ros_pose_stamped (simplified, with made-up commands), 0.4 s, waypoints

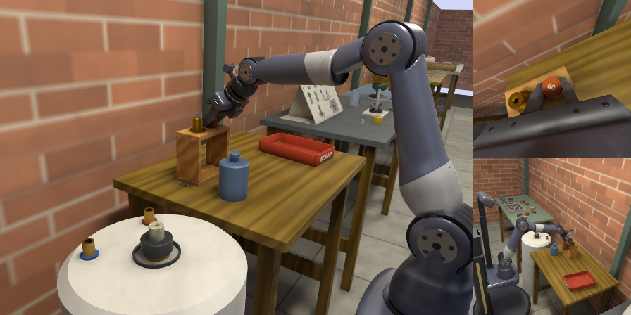R 698 -94 145, 69 -11 -71, -15 -99 1, 36. Base. Camera 76 725 402, 51 -79 -34, -83 -55 5
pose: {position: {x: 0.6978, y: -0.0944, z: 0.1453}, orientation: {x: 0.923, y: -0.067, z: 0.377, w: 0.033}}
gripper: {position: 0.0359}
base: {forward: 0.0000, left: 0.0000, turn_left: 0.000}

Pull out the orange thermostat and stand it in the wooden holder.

pose: {position: {x: 0.6976, y: -0.0941, z: 0.1455}, orientation: {x: 0.923, y: -0.067, z: 0.377, w: 0.033}}
gripper: {position: 0.0518}
base: {forward: 0.0000, left: 0.0001, turn_left: 0.000}
